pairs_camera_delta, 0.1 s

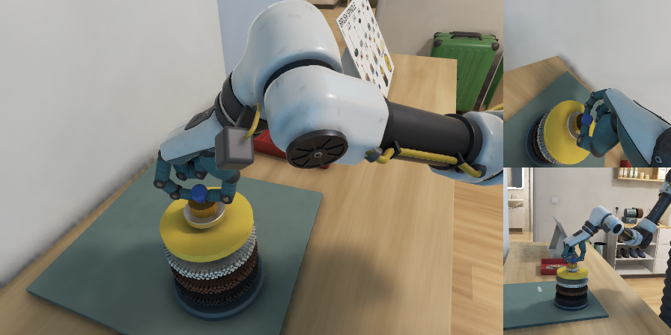R -67 39 417, 1 73 68, -96 -19 22, 8, tips 18 29 106, 24 58 108, 7 45 63, -10 43 56, -22 42 51. Base. Camera 1250, -6 -78 -62

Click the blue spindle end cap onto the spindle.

position x=+1 y=-1 z=+0 rotation rx=+0.1 ry=+0.4 rz=-0.4 grip=-8 thumb thumb_x=+2 thumb_y=+4 thumb_z=-2 index index_x=-3 index_y=-12 index_z=-6 middle middle_x=+0 middle_y=-1 middle_z=+0 ring ring_x=+0 ring_y=+0 ring_z=+0 little little_x=+0 little_y=+0 little_z=+0
